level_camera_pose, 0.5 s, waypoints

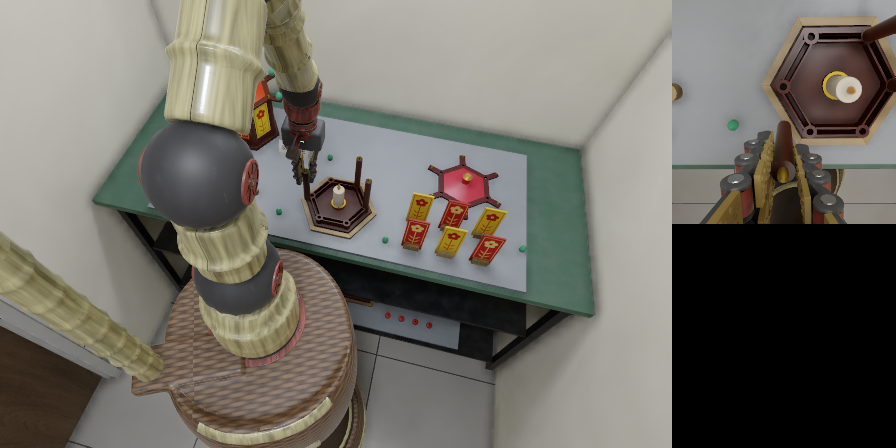R -63 839 681, -1 100 0, 98 1 -21, 16. Base. Camera 1039, 1 84 54, 100 -2 0
R484710420499600500598501479016 B500500500

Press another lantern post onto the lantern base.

R510714410500600500598500479000
